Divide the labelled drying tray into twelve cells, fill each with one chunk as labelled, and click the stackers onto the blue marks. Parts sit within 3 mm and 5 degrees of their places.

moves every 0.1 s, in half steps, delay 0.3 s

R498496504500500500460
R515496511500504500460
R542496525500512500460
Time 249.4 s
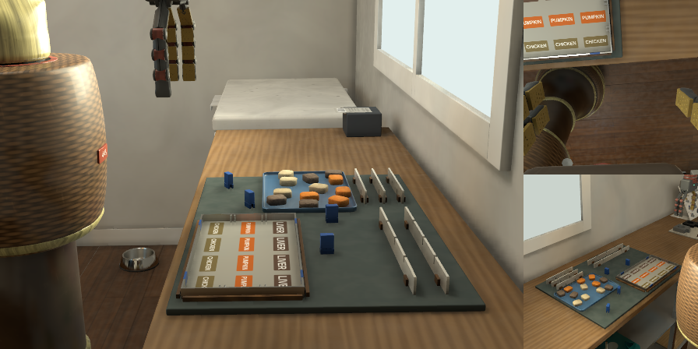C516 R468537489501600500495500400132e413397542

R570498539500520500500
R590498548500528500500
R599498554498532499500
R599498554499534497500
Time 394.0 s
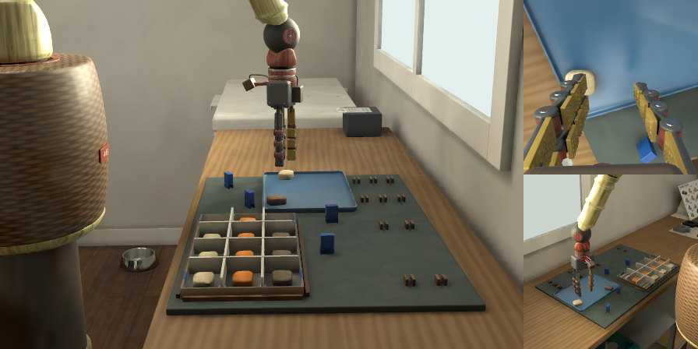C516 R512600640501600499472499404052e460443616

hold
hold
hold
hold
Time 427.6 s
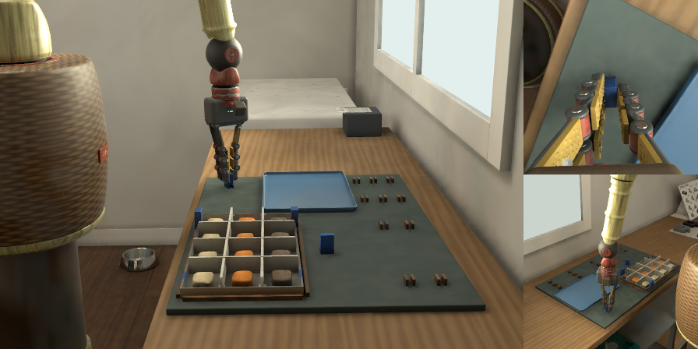C516 R479609633501600500589499546013e452440618

R498436490500502500500
R497426462500506500500
R491438426499510502500
R488464401499512502500
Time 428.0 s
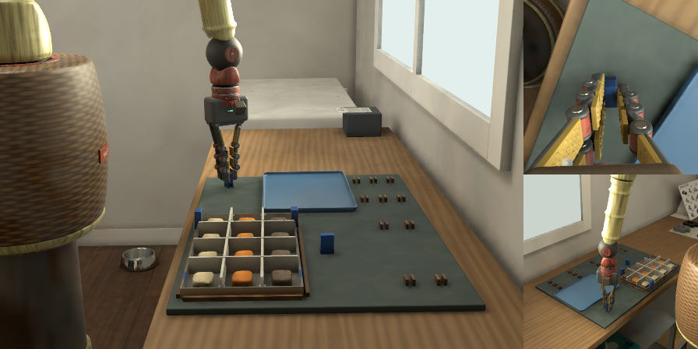C516 R479607633501600500589499546012e451439618

R490486389499512502500
R488498386500512500500
R488498386498512499500
R487498385497512501500
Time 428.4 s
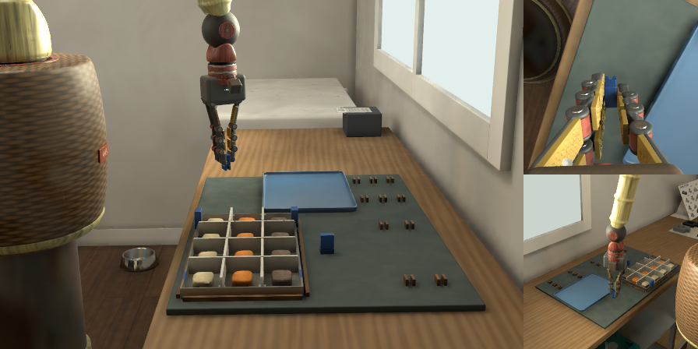C516 R478595620501600501592499540012e448427607

R487498385497512501500
R485498384497512501500
R487498385498510499500
R487498383498510499500
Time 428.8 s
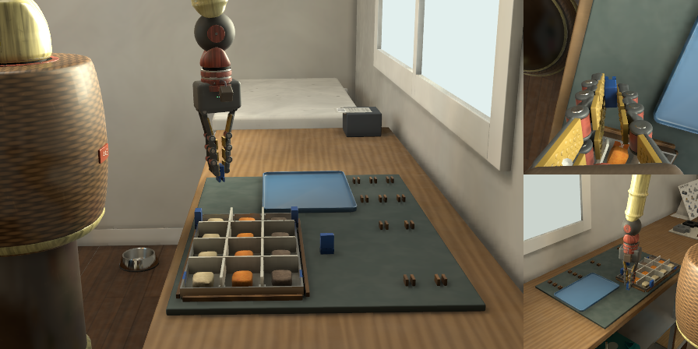C516 R476595596501600501595499532012e450425590

R487498383499512502500
R489498384499512502500
R489498384497512501500
R487500385497512501500
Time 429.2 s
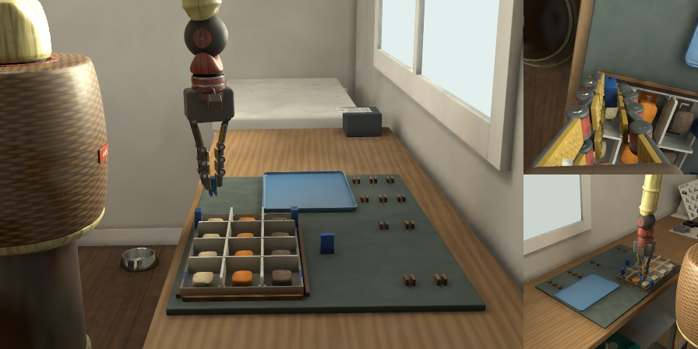C516 R474595572501600501597499524012e450425573

R487500385497512501500
R488500386498512499500
R488498386498512499500
R488498386497512501500
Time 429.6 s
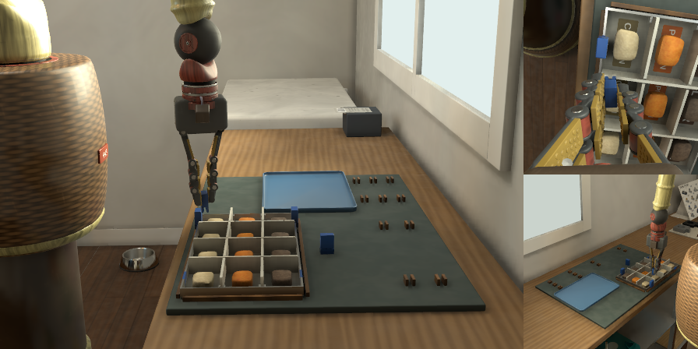C516 R472595547500600501599500516012e448425554

R488498386497512501500
R488502386497510501500
R488508392497510501500
R492522422497508501500
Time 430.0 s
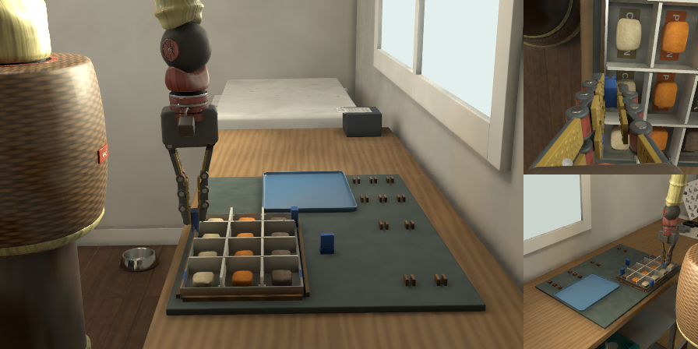C516 R470595523500600501600500507012e443427538

R494534458
R496526485
R498508499
hold
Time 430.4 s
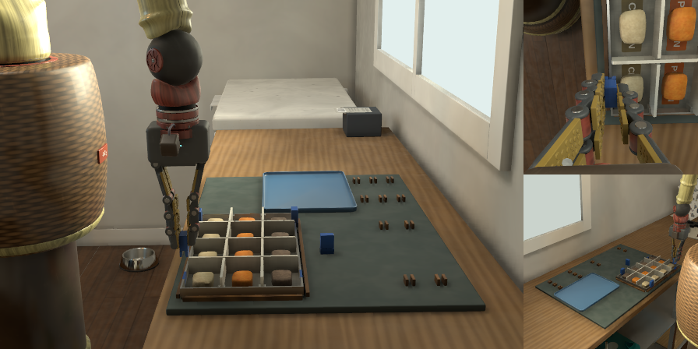C516 R468597501500600501600500500012e439431525

hold
hold
hold
R499498502
